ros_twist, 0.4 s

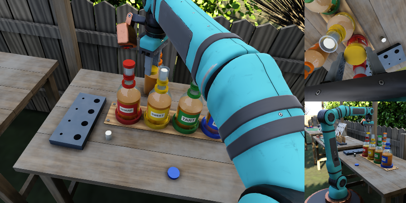R 528 33 305, 0 1 -100, -79 62 1, 43. Camera -23 169 691, 70 -19 -69, -18 -98 9

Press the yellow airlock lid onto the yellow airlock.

twist: {linear: {x: 0.032, y: -0.078, z: -0.010}, angular: {x: 0.00, y: 0.00, z: 0.00}}
gripper: {position: 0.031}
